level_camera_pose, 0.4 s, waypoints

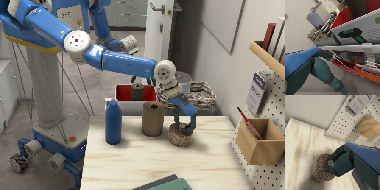R 184 611 799, -6 100 8, 82 9 -57, 18, tips 15 31 124, 21 64 125, 4 63 124. L 40 697 1250, 0 100 0, -86 0 51, 96, tips 15 12 123, 21 -106 124, 4 -106 125. Base. Camera 1420, 3 52 85, 100 -6 0
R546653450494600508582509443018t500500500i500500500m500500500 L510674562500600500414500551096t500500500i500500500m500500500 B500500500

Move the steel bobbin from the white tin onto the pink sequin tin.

R546655450495600508582509443004t502509498i500492498m500499500 L510674563500600500414500551096 B500501500
